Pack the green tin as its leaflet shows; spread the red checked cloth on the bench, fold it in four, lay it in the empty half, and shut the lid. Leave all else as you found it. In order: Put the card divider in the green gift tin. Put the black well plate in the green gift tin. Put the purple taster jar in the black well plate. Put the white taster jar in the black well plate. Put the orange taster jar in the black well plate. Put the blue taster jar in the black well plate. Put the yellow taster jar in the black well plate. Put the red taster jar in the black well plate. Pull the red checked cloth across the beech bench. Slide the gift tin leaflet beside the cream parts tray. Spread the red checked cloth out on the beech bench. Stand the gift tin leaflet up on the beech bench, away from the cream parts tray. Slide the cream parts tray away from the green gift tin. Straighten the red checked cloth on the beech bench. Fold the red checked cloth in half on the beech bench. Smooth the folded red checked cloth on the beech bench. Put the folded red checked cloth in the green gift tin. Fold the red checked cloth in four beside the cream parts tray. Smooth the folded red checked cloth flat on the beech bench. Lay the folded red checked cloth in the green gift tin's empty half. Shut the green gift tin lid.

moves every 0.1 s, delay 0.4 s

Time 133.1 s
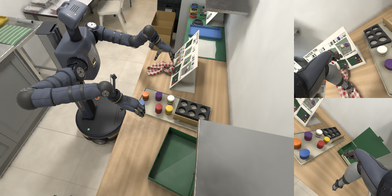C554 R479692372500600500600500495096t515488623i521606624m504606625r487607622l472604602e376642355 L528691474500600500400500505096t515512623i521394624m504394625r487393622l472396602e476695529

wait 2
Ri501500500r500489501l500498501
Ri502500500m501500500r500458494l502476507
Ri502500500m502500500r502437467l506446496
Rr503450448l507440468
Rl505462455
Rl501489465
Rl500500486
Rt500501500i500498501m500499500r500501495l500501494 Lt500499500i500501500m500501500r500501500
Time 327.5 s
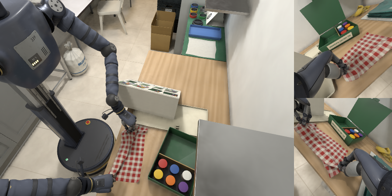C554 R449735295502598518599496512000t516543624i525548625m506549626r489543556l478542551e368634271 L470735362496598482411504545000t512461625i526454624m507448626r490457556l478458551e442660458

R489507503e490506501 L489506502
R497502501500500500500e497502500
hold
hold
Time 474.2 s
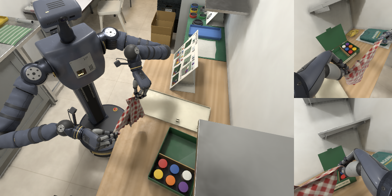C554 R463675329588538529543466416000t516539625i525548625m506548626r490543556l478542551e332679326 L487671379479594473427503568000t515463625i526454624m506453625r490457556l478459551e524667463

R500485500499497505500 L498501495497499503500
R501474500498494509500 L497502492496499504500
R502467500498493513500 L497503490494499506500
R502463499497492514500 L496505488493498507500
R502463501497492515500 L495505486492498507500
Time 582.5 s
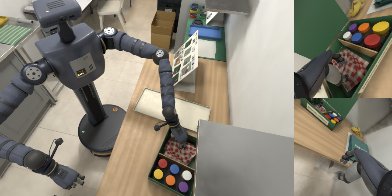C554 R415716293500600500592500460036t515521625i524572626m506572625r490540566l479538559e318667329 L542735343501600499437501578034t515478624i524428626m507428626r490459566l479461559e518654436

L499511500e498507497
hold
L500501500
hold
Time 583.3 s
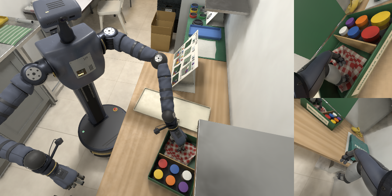C554 R415716293500600500592500460036t515521625i524572626m506572625r490540566l479538559e318667329 L542744343501600499437501578034t514478624i524429626m507428625r490459566l479461559e516659434

Lt500493500i500507500m500506500
Lt500493500i500507500m500506500
Li500507500m500506500
Lt501493499i500508499m500506499
Lt501493499i500508499m500506499
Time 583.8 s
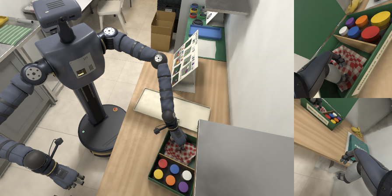C554 R415716293500600500592500460036t515521625i524572626m506572625r490540566l479538559e318667329 L542744343501600499437501578026t515475625i524435626m507433626r490459566l479461559e516659434

Lt500493499i500507499m500505500
Lt500495500i500506500m500505501
Lt500495500i500505499m500505500
Lt500495500m500506500
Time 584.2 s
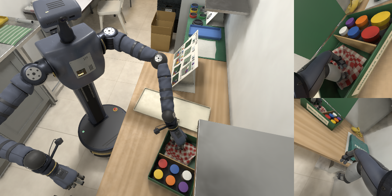C554 R415716293500600500592500460036t515521625i524572626m506572625r490540566l479538559e318667329 L542744343501600499437501578011t515469625i524443626m507441625r490459566l479461559e516659434

Lt500493499m499507499
Lt500492499
Lt500491499
Lt501486495i499504498m499507496r500500499l500500499
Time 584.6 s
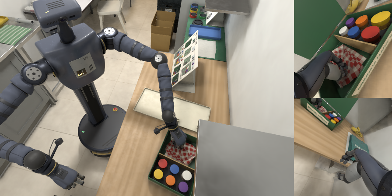C554 R415716293500600500592500460036t515521625i524572626m506572625r490540566l479538559e318667329 L542744343501600499437501578000t515463625i524451625m507446626r490459566l479461559e516659434

Lt503476490i497509496m499512493r500500497l500500497
Lt504468484i495512494m498517490
Lt504469485i495510495m498516491r500500497l501500497
Lr500500497l501499498
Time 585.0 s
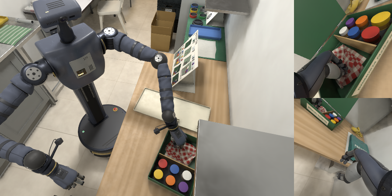C554 R415716293500600500592500460036t515521625i524572626m506572625r490540566l479538559e318667329 L542744343501600499437502578000t514462626i524454624m506450627r490459566l479461559e516659434

Lt504475487l501499498
Li496513494r500500497l500500498
Ll500500498
Lr500499497l500500498
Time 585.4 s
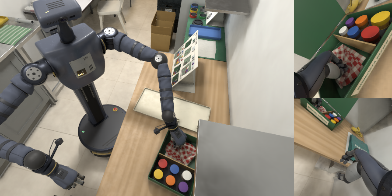C554 R415716293500600500592500460036t515521625i524572626m506572625r490540566l479538559e318667329 L542744343501600499437501578000t514455623i524455624m506454624r490460563l479461556e516659434

Ll500499498
L497501496r500499498
L494501492r499499498l500499499
L492501489
L492501488r499499499l500499499
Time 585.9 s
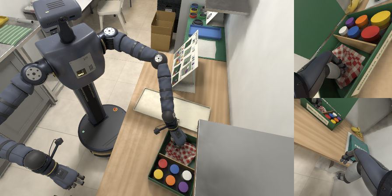C554 R415716293500600500592500460036t515521625i524572626m506572625r490540566l479538559e318667329 L542744343501600499437501578000t514454623i522453625m505454624r490459558l479460553e516659434

L492501488r500499499
L492501488
L493501489
L492500489
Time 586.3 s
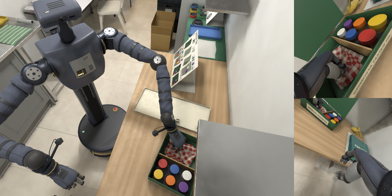C554 R415716293500600500592500460036t515521625i524572626m506572625r490540566l479538559e318667329 L540744340501600499437501578000t514455623i522453625m505454624r490458556l478459551e515660431

L493497490
L494492492
L501483498e502487501
L506476505
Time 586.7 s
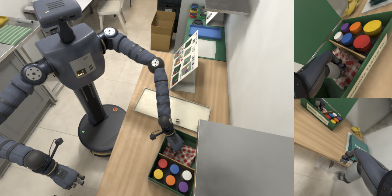C554 R415716293500600500592500460036t515521625i524572626m506572625r490540566l479538559e318667329 L537744335501600499437501578000t514455623i522453625m505454624r490457556l478458551e512661427

L513476513
L517479518
L518482518
L514486515t502495499i501501499m500499499r500500501l500501501
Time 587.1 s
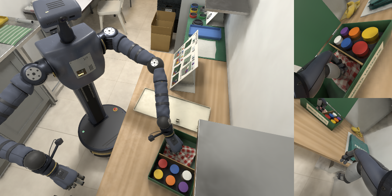C554 R415716293500600500592500460036t515521625i524572626m506572625r490540566l479538559e318667329 L535739332501600499437502578000t514455623i522453625m505454624r490457556l478458551e511660425

L508492508r500501503l501501503
Lt502494498r500501504l501501504
L500500500t501496498i499500499m501500499r500501504l501501503
Lr500501503l500501503
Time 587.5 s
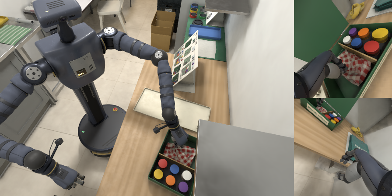C554 R415716293500600500592500460036t515521625i524572626m506572625r490540566l479538559e318667329 L542731339501600499437502578000t514455623i522453625m505454625r490457556l478458551e516653433

Lt501491497i498503499m500503498
Lt502483493i498507497m499507496r499500500l501500500
Lt503481492i498508496m499508496r500499498l500499498
Lt502485494i498507497m500507497
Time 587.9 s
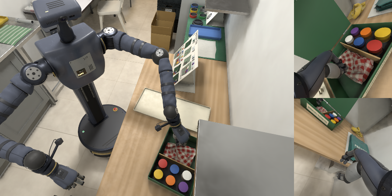C554 R415716293500600500592500460036t515521625i524572626m506572625r490540566l479538559e318667329 L543730340501600499437501578000t515455624i524452625m506451624r490459560l479460555e518652435

Lt501493498i499502499m500503499
Lt501497499i499500500m500501500l501500500
Lt501500500i500498500m500499500r500501502l501501502
Lt501498499i499500500m500500499r500501503l501501503
Lt501493497i499503498m500503498l500501502
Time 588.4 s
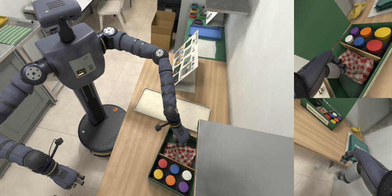C554 R415716293500600500592500460036t515521625i524572626m506572625r490540566l479538559e318667329 L543730341501600499437501578000t515454623i524453625m506452624r490458560l478459554e518652435

Lt502487495i498505497m500505497r499500500l500499500
Lt502484493i498507496m500507496r500499498l500499498
Lt502488495i498505497m500505497
Lt501491496i499503498m499504498
Lt501493498i499502499m499502499
Lt501490496i498504498m499504498
